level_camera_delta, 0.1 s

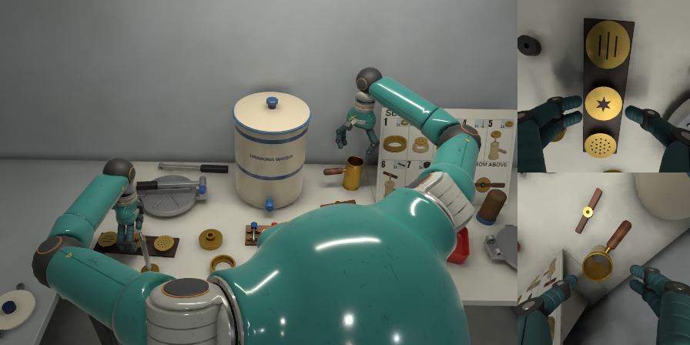R 315 759 1042, 0 100 0, -75 0 66, 74, tips 0 -46 146, 12 45 147, -12 45 147. L -332 870 764, -1 100 0, 6 0 100, 55, tips 0 37 135, 12 -36 136, -12 -36 136. Base. Camera 906, 1 64 77, 100 -1 0

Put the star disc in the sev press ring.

R500500500500500500499t500500500i500500500m500500500 L500511500500500500501t500500500i500500500m500500500 B500500500
